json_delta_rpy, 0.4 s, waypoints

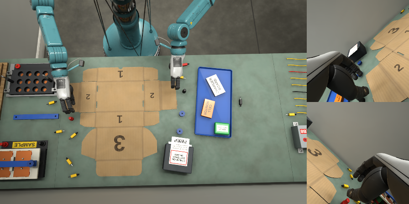R 682 -187 101, 50 4 -87, 86 7 50, 30, tips 15 24 125, 21 69 125, 4 69 125. L 575 258 87, 28 0 -96, -96 -3 -28, 30, tips 15 -24 125, 21 -69 125, 4 -69 125. Base. Camera 898 159 1007, -24 1 -97, 2 100 0

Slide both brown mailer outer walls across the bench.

{"right": {"position": {"x": 0.1, "y": -0.1, "z": -0.1}, "grip": 0.31, "thumb": {"thumb_x": 0.3, "thumb_y": -0.3, "thumb_z": -0.1}, "index": {"index_x": 0.0, "index_y": 0.2, "index_z": 0.3}, "middle": {"middle_x": 0.0, "middle_y": -0.7, "middle_z": 0.0}}, "left": {"position": {"x": 106.4, "y": -59.4, "z": 13.6}, "rotation": {"roll": 1.2, "pitch": -13.4, "yaw": -6.7}, "thumb": {"thumb_x": -0.2, "thumb_y": 0.8, "thumb_z": 0.0}, "index": {"index_x": 0.0, "index_y": -0.3, "index_z": -0.2}, "middle": {"middle_x": 0.0, "middle_y": 0.8, "middle_z": 0.0}}, "base": {"forward": 0.0, "left": 0.2, "turn_left": 0.0}}
